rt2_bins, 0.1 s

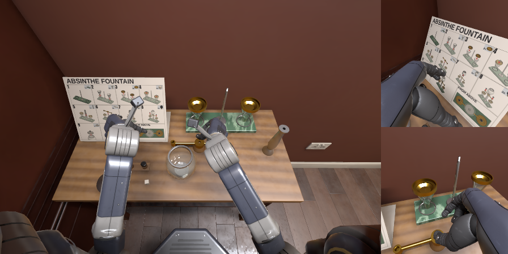R 485 -43 185, 38 43 -82, 82 -57 9, 17, tips 15 24 124, 15 69 125, 6 44 74, -10 40 66, -21 39 60. L 487 216 222, 52 -19 -83, -43 -90 -6, 96, tips 15 9 124, 24 -102 125, 6 -103 126, -10 -40 66, -22 -39 59. Base. Head 0 54. Camera 106 0 735, 59 0 -81, 0 -100 0

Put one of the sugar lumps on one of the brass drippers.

0 127 147 129 121 131 140 209 128 128 128 128 128 128 128 128 128 128 128 128 128 128 128 120 145 128 126 125 138 1 128 128 128 128 128 128 128 128 128 128 128 128 128 128 128 128 128 128 128 128
